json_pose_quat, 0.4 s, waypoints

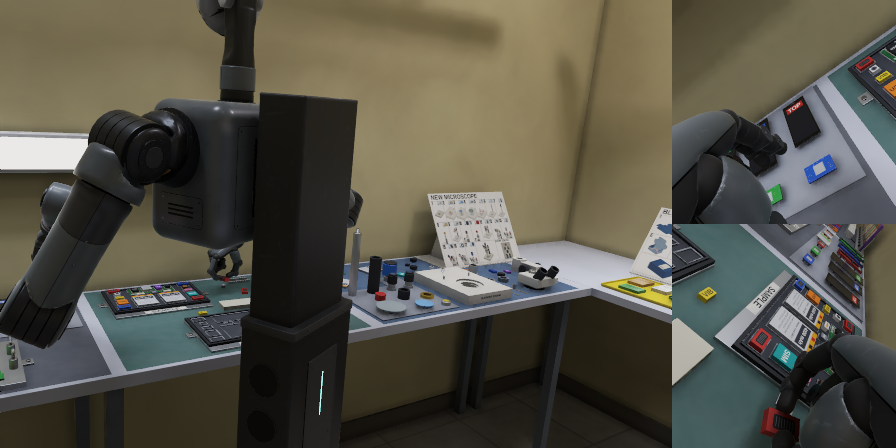R 419 -433 44, 0 -1 -100, 48 88 -1, 5, tips 17 30 107, 25 59 109, 6 45 63, -13 42 57. L 488 55 151, 0 0 -100, -93 37 0, 96, tips 17 13 122, 29 -106 123, 6 -107 125, -18 -107 121. Base. Camera -625 851 588, 46 -86 -21, -87 -48 8
{"right": {"position": [0.419, -0.433, 0.044], "rotation": [0.001, 0.245, 0.969, -0.004], "gripper": 0.005, "thumb": [0.017, 0.030, 0.107], "index": [0.025, 0.059, 0.109], "middle": [0.006, 0.045, 0.063], "ring": [-0.013, 0.042, 0.057]}, "left": {"position": [0.488, 0.055, 0.151], "rotation": [0.001, -0.561, 0.828, 0.001], "gripper": 0.096, "thumb": [0.017, 0.013, 0.122], "index": [0.029, -0.106, 0.123], "middle": [0.006, -0.107, 0.125], "ring": [-0.018, -0.107, 0.121]}, "base": [0.000, 0.000, 0.000]}

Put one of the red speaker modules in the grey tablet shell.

{"right": {"position": [0.405, -0.390, 0.068], "rotation": [0.003, 0.111, 0.994, -0.004], "gripper": 0.000, "thumb": [0.018, 0.037, 0.105], "index": [0.025, 0.052, 0.105], "ring": [-0.013, 0.042, 0.056]}, "left": {"position": [0.488, 0.055, 0.150]}}
